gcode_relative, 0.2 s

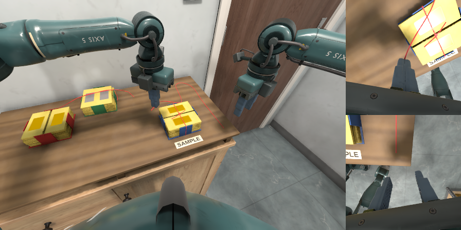R 448 -222 976, -1 0 -100, 58 -81 0, 44. L 466 57 984, 0 0 -100, -42 -91 0, 0. Base. Head 0 45. Camera 111 0 1285, 71 0 -71, 0 -100 0

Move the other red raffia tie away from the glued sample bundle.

T1 G91 G1 X25.1 Y24.1 Z-21.3 A0.4 B-0.1 C-11.9 S44.0
